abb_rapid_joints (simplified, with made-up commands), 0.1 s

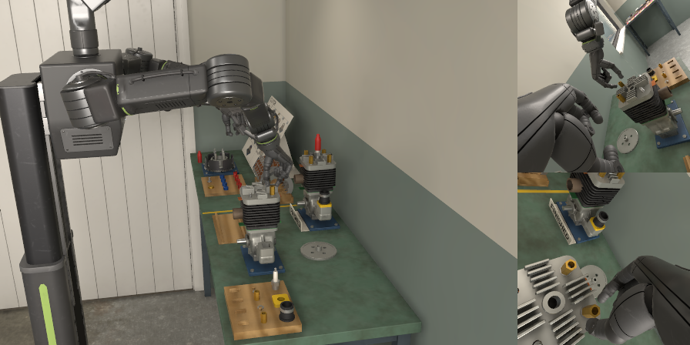R joints 102 20 -123 98 75 -47 62, 515 -27 246, -22 -10 -97, 88 40 -24, 12, tips 12 22 104, 13 56 105, 6 37 61, -8 34 54, -18 32 47. L joints 79 80 -93 114 129 -37 -61, 447 228 313, 12 -29 -95, -35 88 -31, 18, tips 14 -18 90, 14 -60 91, 5 -36 62, -8 -34 55, -18 -32 50. Torso joints 856. Base. Camera 230 -1392 776, 17 93 -34, 98 -18 -2
T_ROB_R: MoveAbsJ [102.1,20.3,-123.2,97.7,75.3,-46.7,61.6], v10, fine, tool0;
T_ROB_R: g_MoveTo 11.6;
T_ROB_R: Set_thumb [11.9,22.2,104.5];
T_ROB_R: Set_index [13.3,56.1,105.2];
T_ROB_R: Set_middle [5.6,36.6,60.9];
T_ROB_R: Set_ring [-8.1,33.8,53.5];
T_ROB_R: Set_little [-18.3,32.4,47.4];
T_ROB_L: MoveAbsJ [79.0,79.6,-93.4,113.8,129.4,-37.4,-61.3], v10, fine, tool0;
T_ROB_L: g_MoveTo 17.9;
T_ROB_L: Set_thumb [13.8,-17.9,90.3];
T_ROB_L: Set_index [14.0,-60.4,91.5];
T_ROB_L: Set_middle [5.2,-36.5,62.1];
T_ROB_L: Set_ring [-8.4,-34.1,55.3];
T_ROB_L: Set_little [-18.2,-32.5,49.8];
Set_torso [856.1];
Set_base [0.0,0.0,0.0];

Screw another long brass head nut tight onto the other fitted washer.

T_ROB_R: MoveAbsJ [98.2,23.5,-118.6,92.8,91.9,-41.4,12.2], v200, fine, tool0;
T_ROB_R: g_MoveTo 12.0;
T_ROB_R: Set_thumb [12.2,22.3,104.5];
T_ROB_R: Set_index [13.6,55.6,105.2];
T_ROB_R: Set_middle [5.6,36.8,62.4];
T_ROB_R: Set_ring [-8.0,34.1,55.0];
T_ROB_R: Set_little [-17.3,32.5,48.1];
T_ROB_L: MoveAbsJ [79.0,79.6,-93.4,113.8,129.3,-37.4,-61.2], v10, fine, tool0;
T_ROB_L: g_MoveTo 18.3;
T_ROB_L: Set_thumb [13.8,-17.8,90.3];
T_ROB_L: Set_index [14.1,-60.1,91.4];
T_ROB_L: Set_middle [5.2,-36.5,61.7];
T_ROB_L: Set_ring [-8.4,-34.2,55.3];
T_ROB_L: Set_little [-17.4,-32.7,50.1];
